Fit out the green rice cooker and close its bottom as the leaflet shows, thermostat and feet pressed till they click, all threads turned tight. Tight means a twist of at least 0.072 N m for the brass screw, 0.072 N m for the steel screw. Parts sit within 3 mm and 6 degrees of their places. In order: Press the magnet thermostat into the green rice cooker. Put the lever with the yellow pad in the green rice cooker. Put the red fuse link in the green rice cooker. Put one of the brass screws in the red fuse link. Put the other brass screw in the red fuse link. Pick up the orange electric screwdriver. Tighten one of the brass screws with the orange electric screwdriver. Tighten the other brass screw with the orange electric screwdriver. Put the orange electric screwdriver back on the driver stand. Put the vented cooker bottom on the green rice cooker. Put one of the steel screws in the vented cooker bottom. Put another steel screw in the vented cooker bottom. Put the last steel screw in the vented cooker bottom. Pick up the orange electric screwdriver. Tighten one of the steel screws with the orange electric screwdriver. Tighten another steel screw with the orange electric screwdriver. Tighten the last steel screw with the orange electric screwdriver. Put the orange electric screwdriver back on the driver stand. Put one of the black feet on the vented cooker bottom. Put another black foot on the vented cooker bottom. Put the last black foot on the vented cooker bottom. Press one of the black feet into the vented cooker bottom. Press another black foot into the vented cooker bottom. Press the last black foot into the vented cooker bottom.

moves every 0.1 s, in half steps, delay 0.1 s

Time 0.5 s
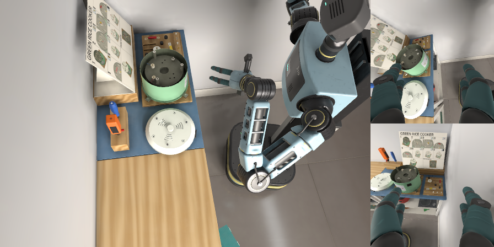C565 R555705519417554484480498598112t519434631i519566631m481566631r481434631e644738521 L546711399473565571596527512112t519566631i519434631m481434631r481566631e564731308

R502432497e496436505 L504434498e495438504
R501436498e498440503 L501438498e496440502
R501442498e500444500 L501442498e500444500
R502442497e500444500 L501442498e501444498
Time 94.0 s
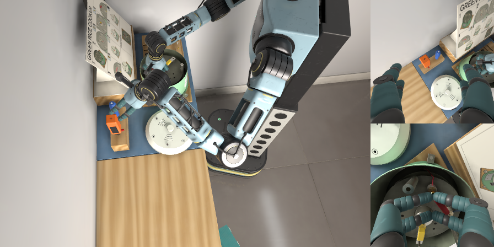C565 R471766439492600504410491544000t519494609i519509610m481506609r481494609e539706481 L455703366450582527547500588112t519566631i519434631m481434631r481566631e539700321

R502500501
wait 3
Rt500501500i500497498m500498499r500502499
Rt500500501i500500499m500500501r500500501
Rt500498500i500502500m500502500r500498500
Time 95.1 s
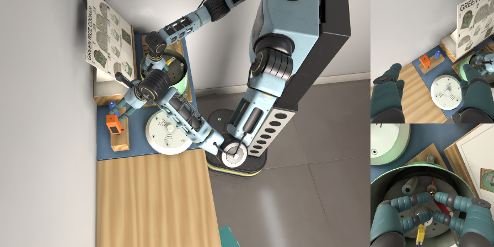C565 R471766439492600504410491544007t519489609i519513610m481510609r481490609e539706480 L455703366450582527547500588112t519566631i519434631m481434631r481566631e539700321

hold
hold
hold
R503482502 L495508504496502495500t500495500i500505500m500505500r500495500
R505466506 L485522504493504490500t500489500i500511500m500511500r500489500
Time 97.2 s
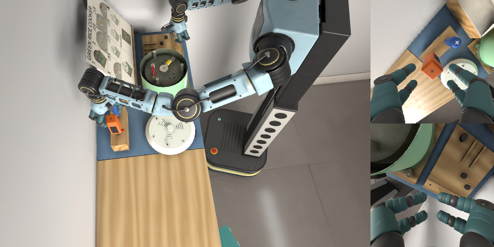C565 R497770495499600501441499581015t519484609i519515609m481516609r481484609e569719520 L432736369500600500561500579062t519539631i519461631m481461631r481539631e507688353

R529618556498520499500
R526614546498516499500
R518596530
R511574515500506500500e497504490
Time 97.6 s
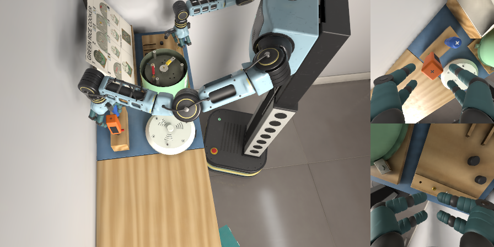C565 R501789504500600500450500586015t519484609i519515609m481516609r481484609e575721521 L431736369500600500561500579062t519539631i519461631m481461631r481539631e507688353

R505546506
hold
hold
hold
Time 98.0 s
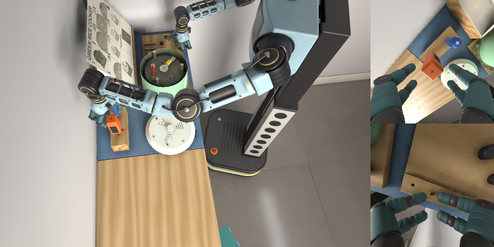C565 R502796505501600500451500587015t519484609i519515609m481516609r481484609e574721519 L431736369500600500561500579062t519539631i519461631m481461631r481539631e507688353

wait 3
R501498498
R500498497
hold
hold
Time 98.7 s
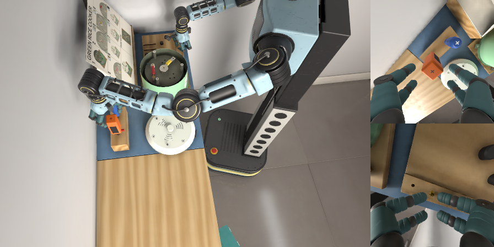C565 R502796505500600500451500587015t519484609i519515609m481516609r481484609e574721519 L431736369500600500561500579062t519539631i519461631m481461631r481539631e507688353

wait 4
Rt500505500i500495500m500495500r500505500
hold
Rt500505500m500495500r500505500
Rt500505500i500495500m500495500r500505500
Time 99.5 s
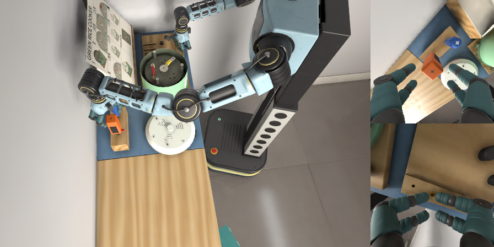C565 R501796505500600500451500587007t519488609i519512609m481512609r481488609e574722519 L431736369500600500561500579062t519539631i519461631m481461631r481539631e507688353

Rt500505500i500495500m500495500r500505500
Rt500505500i500495500m500495500r500505500
Rt500504500i500495500m500495500r500505500
Rt500501499i500498499m500499499r500501499
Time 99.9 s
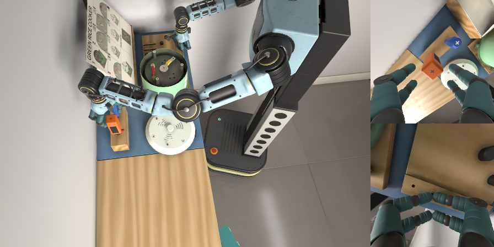C565 R501796505500600500451500587000t519493610i519508610m481507609r481493609e574721519 L431736369500600500561500579062t519539631i519461631m481461631r481539631e507688353

Rt500502497i500496496m500498497r500502497
hold
Rt500504497i500494496m500496497r500504497
Rt500504498
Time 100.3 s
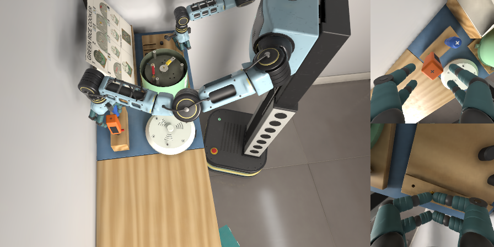C565 R501796505500600500451500587000t519493609i519508609m481506608r481493608e574722519 L431736369500600500561500579062t519539631i519461631m481461631r481539631e507688354

hold
hold
R502494501
R502484501
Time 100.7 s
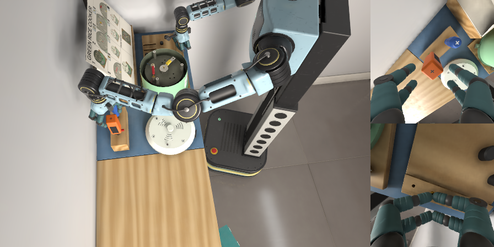C565 R501796505500600500451500587000t519493609i519508609m481506608r481494608e574722519 L431736369500600500561500579062t519539631i519461631m481461631r481539631e507688353

R501464498
R499444494500502500500
R491418479500514500500
R482398460500526500500
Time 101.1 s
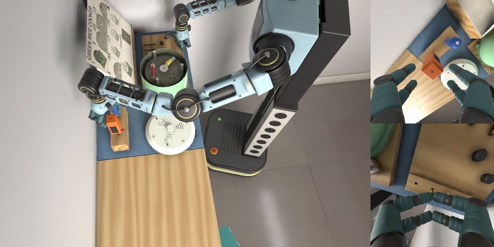C565 R501791504500600500452500588000t519493610i519508610m481506608r481494608e575721520 L431736369500600500561500579062t519539631i519461631m481461631r481539631e507688353

R474384444500536500500
R471378434500542500500
R467378429500546500500
R465382425500548500500
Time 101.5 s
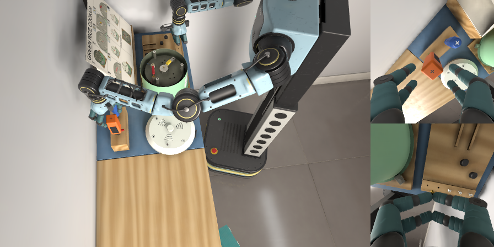C565 R497773496499600500469500595000t519493610i519508610m481506608r481494608e572721519 L431736369500600500561500579062t519539631i519461631m481461631r481539631e507688353

R463398419501550498500
R461418415501552498500
R456448411500552500500
R454476407500552500500
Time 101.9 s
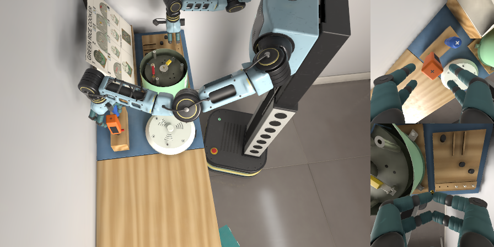C565 R491758483500600500496500600000t519493610i519508610m481506608r481494608e562721510 L431736369500600500561500579062t519539631i519461631m481461631r481539631e507688353

R452498406500552500500e443484422
R450510405500552500500
R450516405499550502500
R450520405499550502500
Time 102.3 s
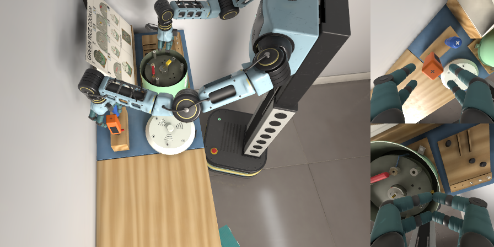C565 R483757468501600500524499597000t519493610i519508610m481506608r481494608e553719497 L431736369500600500561500579062t519539631i519461631m481461631r481539631e507688353

R452520406500550503500
R456520411500548503500
R462516426500540503500
R472512443499530502500
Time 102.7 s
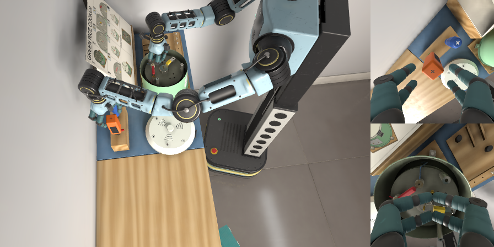C565 R475760454501600501549499587000t519493610i519508610m481506608r481494608e546714484 L431736368500600500561500579062t519539631i519461631m481461631r481539631e507688353

R485508467499518502500
R495504484
hold
hold
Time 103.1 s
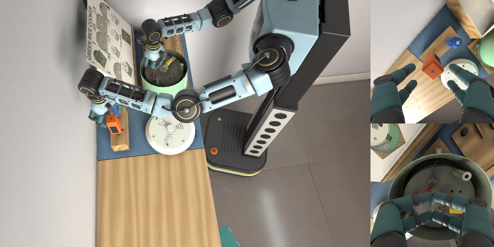C565 R472762448501600500558499582000t519493610i519508610m481506608r481494608e543710477 L431736368500600500561500579062t519539631i519461631m481461631r481539631e507688353

hold
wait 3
R504498505
hold
hold
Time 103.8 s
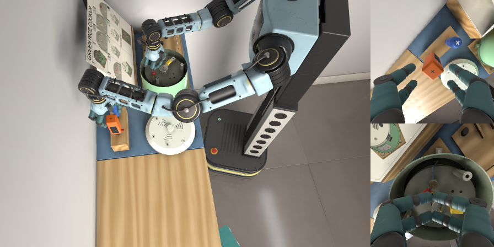C565 R472762448500600500558500581000t519493610i519508610m481506608r481494608e543710477 L431736368500600500561500579062t519539631i519461631m481461631r481539631e507688353

hold
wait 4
R498506506
R496512509499502502500
R496516509
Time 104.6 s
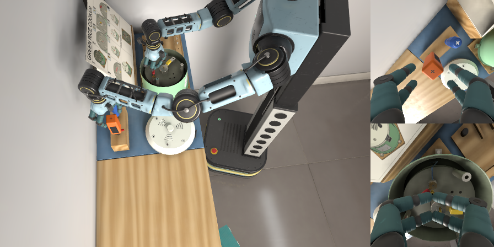C565 R472762448500600500558500581000t519493610i519508610m481506608r481494608e543710477 L431736368500600500561500579062t519539631i519461631m481461631r481539631e507688353

R498514506
hold
hold
R503500502
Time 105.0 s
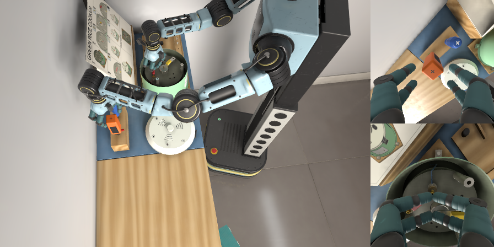C565 R471764449500600500559500581000t519493610i519508610m481506608r481494608e543710478 L431736368500600500561500579062t519539631i519461631m481461631r481539631e507688353

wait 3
R503500502
R503502502
hold
R503504502
hold
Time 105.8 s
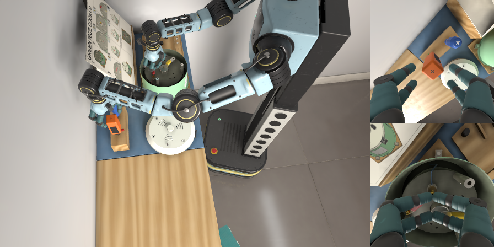C565 R471765449500600500559500581000t519493610i519508610m481506608r481494608e543710478 L431736368500600500561500579062t519539631i519461631m481461631r481539631e507688353

R503504502
hold
R504504501
hold
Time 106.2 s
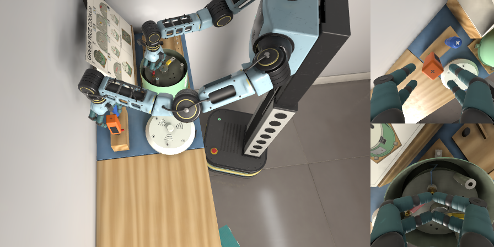C565 R471766449500600500559500581000t519493610i519508610m481506608r481494608e543710478 L431736368500600500561500579062t519539631i519461631m481461631r481539631e507688353

hold
R502500501
hold
hold
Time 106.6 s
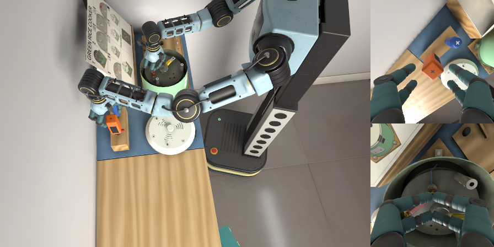C565 R471766449500600500559500581000t519493610i519508610m481506608r481494608e543710478 L431736368500600500561500579062t519539631i519461631m481461631r481539631e507688353

hold
hold
Rt500502499i500497497m500498499r500502499
Rt500500501i500500499m500501500r500501500
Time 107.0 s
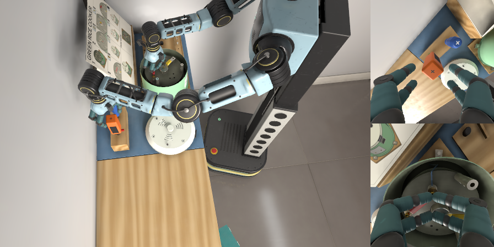C565 R471766449500600500559500581000t519493610i519508610m481506608r481494608e543710477 L431736368500600500561500579062t519539631i519461631m481461631r481539631e507688353

Rt500498500i500502500m500502500r500498500
Rt500495500i500505501m500504500r500496500
Rt500492499i500507500m500506500r500493500
Rt500494499m500506500
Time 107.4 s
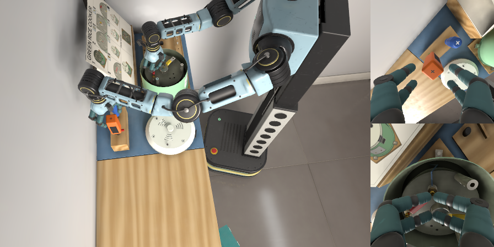C565 R471766449500600500559500581004t519490610i519511610m481509608r481491608e543710477 L431736368500600500561500579062t519539631i519461631m481461631r481539631e507688353

Ri500503499
Rm500503501r500498501
hold
hold
Rr500499500
hold
Rt500499501
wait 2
R503486502
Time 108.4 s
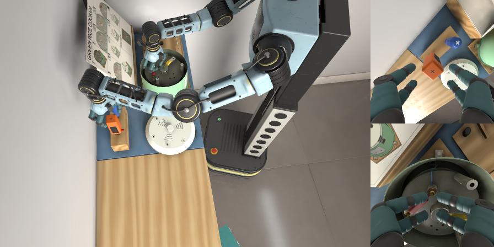C565 R471766449500600500559500581013t519485609i519515609m481514609r481485609e543710477 L431736368500600500561500579062t519539631i519461631m481461631r481539631e507688353

R503468502t500497501i500502500m500503500r500497500
R509450509500494507500t500496500i500504500m500504500r500496500
R517442515498484516500t500498500i500502500m500502500r500498500
R525448523497474525500t500495499i500506500m500506500r500494500e541544549
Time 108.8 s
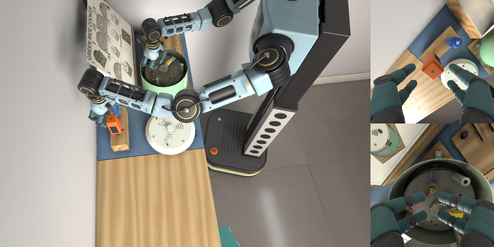C565 R471761450498600500558502582018t519482610i519517609m481517609r481483609e543710478 L431736368500600500561500579062t519539631i519461631m481461631r481539631e507688353

R530460530496466529500t500498500i500502500m500502500r500498500
R534472532494462533500t500493501i500508501m500508501r500492501
R537478531493460534500t500498500i500502500m500502500r500498500
R535480533494460535500t500493503i500507503m500507503r500493503
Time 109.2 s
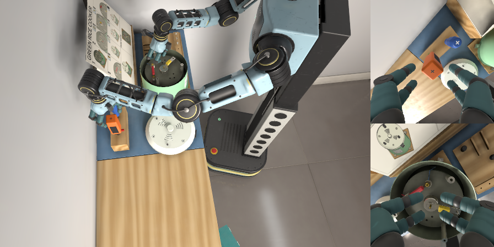C565 R474755454482598495542512590028t519477610i519522609m481522610r481478610e551718486 L431736369500600500561500579062t519539631i519461631m481461631r481539631e507688353

R535480533494460535500t500499499i500502499m500502499r500498499
R535480533494460535500t500491506i500509506m500509506r500491506
R535480533494460535500t500497502i500503501m500503501r500497501
R534480535494462535500t500488510i500512510m500512510r500488510
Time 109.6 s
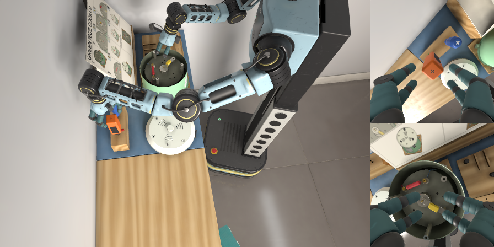C565 R479752458466593486518521596039t519472613i519527612m481527612r481473612e562724497 L431736368500600500561500579062t519539631i519461631m481461631r481539631e507688353

R534480535494462535500t500494504i500506504m500506504r500495504
R533482533494462535500t500489512i500513514m500513514r500488514
R531482535494460535500t500494507i500507507m500507507r500493507
R533482533493460537500t500493511i500510512m500510512r500489512e572488574
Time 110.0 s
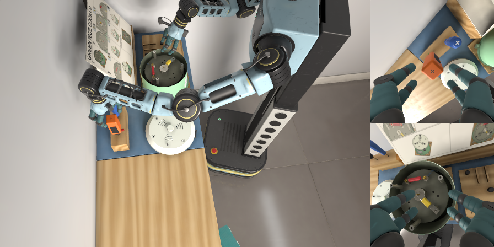C565 R484749464452584475493525597061t519461623i519538622m481538622r481463622e574726508 L431736369500600500561500579062t519539631i519461631m481461631r481539631e507688354

R531482535493460537500t500496505i500504505m500504505r500496505e570480573
R533482533491462536500t500492504i500509505m500509505r500491505e569474572
R530480534493462534500m500506502
R524484528494470528500i500505502
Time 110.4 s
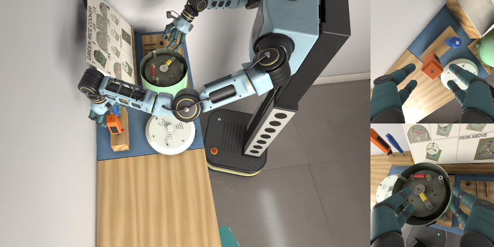C565 R488746468444573461468525591078t519453630i519547630m481547630r481453630e586724519 L431736369500600500561500579062t519539631i519461631m481461631r481539631e507688354

hold
hold
hold
hold
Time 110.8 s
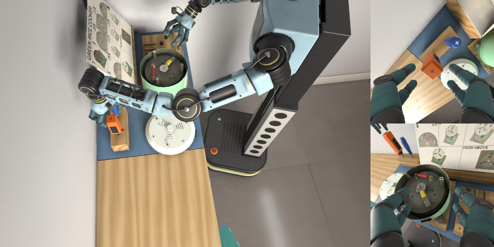C565 R490744471442566453456522587084t519450631i519550631m481550631r481450631e592721526 L431736369500600500561500579062t519539631i519461631m481461631r481539631e507688354

hold
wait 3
R502500497
hold
hold
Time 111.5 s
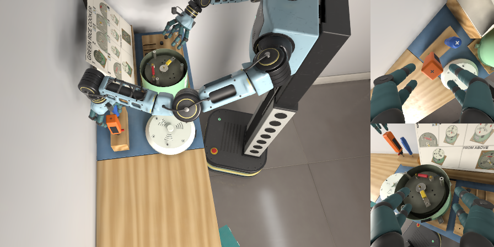C565 R490744471442566453456523587084t519450631i519550631m481550631r481450631e592721526 L431736369500600500561500579062t519539631i519461631m481461631r481539631e507688354

R503500500
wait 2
Re500504493
Re506520467
Re510534438
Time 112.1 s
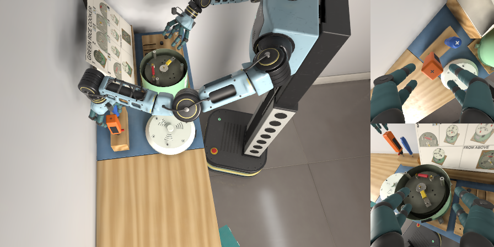C565 R490744471442566453456523587084t519450631i519550631m481550631r481450631e592721525 L431736369500600500561500579062t519539631i519461631m481461631r481539631e507688354

Re513544413
Re513546401
Re509538403
hold
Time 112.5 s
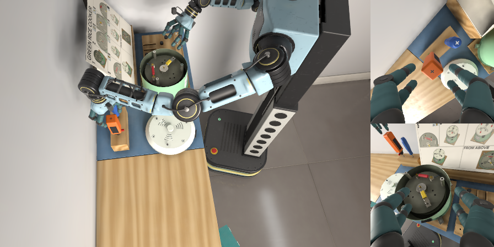C565 R490744471442566453456523587084t519450631i519550631m481550631r481450631e595726515 L431736369500600500561500579062t519539631i519461631m481461631r481539631e507688354

Re501514458
hold
hold
hold
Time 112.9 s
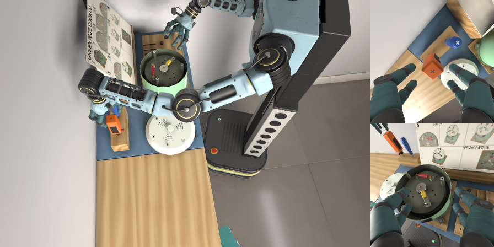C565 R490744471442566453456523587084t519450631i519550631m481550631r481450631e595730506 L431736369500600500561500579062t519539631i519461631m481461631r481539631e507688354

hold
R506496505499496504500t500497500i500503500m500503500r500498500 L503516500t500499500i500501500m500501500r500499500
R510494510499490509500t500495500i500505500m500505500r500495500 L504536501
R515490516497480518500t500495500 L504560501t500492499i500512499m500512499r500488499
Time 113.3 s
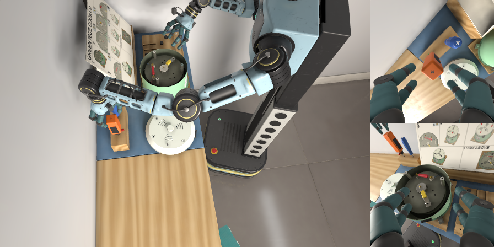C565 R491744471441566453455522587086t519449631i519551631m481551631r481449631e596730506 L431737369500600500561500579061t519539631i519461631m481461631r481539631e507688354

R521488522495474524500t500495500i500505500m500505500r500495500 L506576502t500496500i500505500m500505500r500495500
R524486528494468528500t500496500i500504500m500504500r500496500 L504586501t500487498i500519497m500519497r500481497
R527484532494466533500 L506588499t500499500i500500501m500500501r500500501
R527482532495464534500m500502500 L506580499
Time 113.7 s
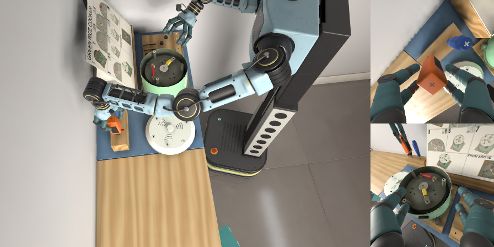C565 R493742474441558443441518579098t519443631i519557631m481557631r481443631e600728510 L432749369500600500561500579041t519530630i519473630m481473630r481527630e507691356

R528482533494464535500 L506566499t500496501i500503501m500503501r500497501
R527482532494464533500 L506544499t500489500i500511500m500511500r500489500
R526482529494466533500 Lt500489500i500512500m500512500r500488500
R522484524496472526500 Lt500489500i500511500m500511500r500489500
